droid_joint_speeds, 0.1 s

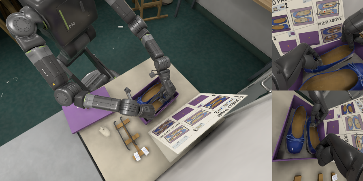R joints 49 17 -36 64 50 -68 -30, 600 -124 62, 1 -8 -100, 63 77 -6, 0, tips 21 44 80, 17 50 125, 6 43 75, -10 40 66, -22 39 60. L joints 47 10 -44 60 42 -43 25, 632 16 48, 3 -41 -91, -98 17 -11, 0, tips 17 -39 125, 17 -54 126, 6 -45 62, -10 -43 56, -22 -42 51. Torso joints 351. Base. Camera 688 -354 902, -24 35 -91, 81 59 1

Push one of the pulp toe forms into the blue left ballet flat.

[-0.02, 0.01, 0.00, 0.04, 0.00, -0.01, 0.02, 1.00, 0.000, 0.000, 0.000, 0.003, -0.011, -0.010, 0.000, 0.000, 0.000, 0.000, 0.000, 0.000, 0.000, 0.000, 0.000, 0.01, 0.00, 0.00, -0.03, 0.05, 0.00, -0.06, 1.00, 0.000, 0.000, 0.000, 0.000, 0.000, 0.000, 0.000, 0.000, 0.000, 0.000, 0.000, 0.000, 0.000, 0.000, 0.000, 0.000, 0.000, 0.000, 0.00]
